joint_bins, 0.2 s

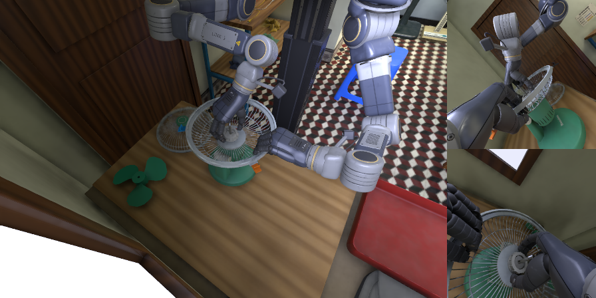R joints 8 99 -94 98 64 -99 111, 466 1 199, 0 0 -100, 92 -38 0, 51, tips 14 13 124, 24 80 125, 6 80 125, -10 39 63, -22 40 56. L joints 49 45 -50 83 110 -89 -71, 466 114 200, 4 -62 -78, 4 78 -62, 0, tips 15 -37 124, 21 -49 124, 5 -50 124, -12 -52 123, -27 -63 109. Torso joints 568. Base. Camera 788 240 686, -44 -38 -82, -56 82 -8

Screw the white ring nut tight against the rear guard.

159 125 133 149 117 176 57 136 128 128 128 128 128 128 128 128 128 128 128 129 128 128 129 128 128 128 127 128 128 127 0 128 128 128 128 128 128 128 128 128 128 128 128 128 128 128 129 128 128 128
